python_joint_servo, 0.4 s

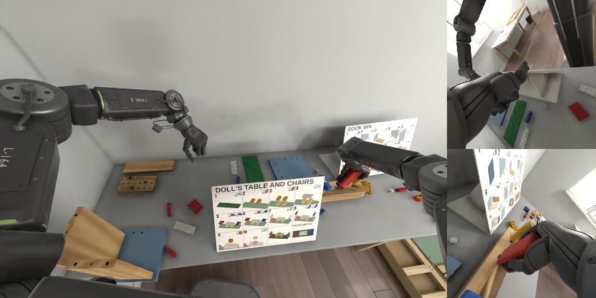R joints 83 40 -125 51 -111 60 -72, 601 -484 941, 0 0 -100, 21 -98 0, 35, tips 14 15 104, 17 64 105, 3 63 105, -11 63 102, -23 58 92. L joints 103 36 -124 79 -33 66 82, 512 154 1078, 1 0 -100, 46 89 0, 0, tips 62 -73 57, 17 -35 53, 3 -43 56, -8 -32 49, -17 -31 46. Torso joints 863. Base. Camera 134 9 1532, 68 8 -73, 12 -99 0
right.servo_j([1.440, 0.700, -2.183, 0.892, -1.933, 1.041, -1.262])
right.gripper.move(0.035)
right.move_thumb(0.014, 0.015, 0.104)
right.move_index(0.017, 0.064, 0.105)
right.move_middle(0.003, 0.063, 0.105)
right.move_ring(-0.011, 0.063, 0.102)
right.move_little(-0.023, 0.058, 0.092)
left.servo_j([1.798, 0.634, -2.172, 1.387, -0.579, 1.146, 1.425])
left.gripper.move(0.000)
left.move_thumb(0.062, -0.073, 0.057)
left.move_index(0.017, -0.035, 0.053)
left.move_middle(0.003, -0.043, 0.056)
left.move_ring(-0.008, -0.032, 0.049)
left.move_little(-0.017, -0.031, 0.046)
torso.move(0.863)
base.move(0.000, 0.000, 0.000)

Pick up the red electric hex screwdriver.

right.servo_j([1.589, 0.787, -2.184, 1.056, -1.952, 1.150, -1.273])
right.gripper.move(0.021)
right.move_thumb(0.014, 0.055, 0.087)
right.move_index(0.017, 0.039, 0.098)
right.move_middle(0.003, 0.050, 0.101)
right.move_ring(-0.011, 0.057, 0.101)
left.servo_j([1.800, 0.636, -2.173, 1.392, -0.580, 1.144, 1.426])
left.move_thumb(0.061, -0.072, 0.058)
left.move_index(0.017, -0.035, 0.054)
left.move_ring(-0.009, -0.032, 0.049)
left.move_little(-0.017, -0.031, 0.045)
base.move(0.000, 0.000, 0.001)
